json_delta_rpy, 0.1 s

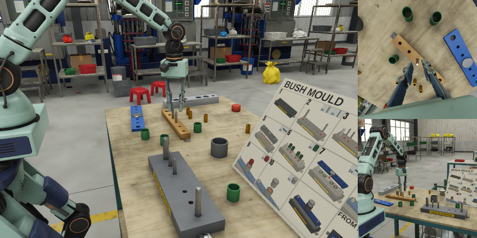R 580 61 96, 1 0 -100, -87 50 -1, 30. Base. Camera 289 -852 431, 29 88 -38, 95 -32 -1

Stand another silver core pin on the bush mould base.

{"arm": {"position": {"x": 0.4, "y": 0.0, "z": -6.7}}}
